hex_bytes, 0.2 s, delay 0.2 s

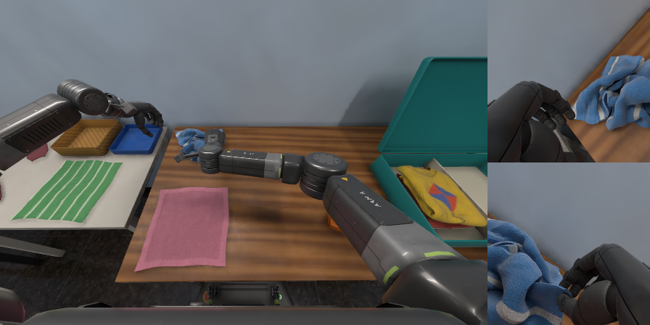R -128 496 486, -4 89 46, -9 -46 88, 3, tips 17 41 122, 21 60 125, 4 60 125, -12 54 122, -27 56 109. L -333 400 477, 5 100 7, -31 8 -95, 40, tips 15 -19 125, 21 -74 125, 4 -74 125, -13 -75 122, -28 -77 110. Base. Head 0 48. Camera 588, 0 78 62, 100 0 0

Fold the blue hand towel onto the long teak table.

7AE8817137BA82C7E5FFF8008008008008008008008008008008008008008008008518337D8863831840954800800800800800800800800800800800800800800800800800800800800
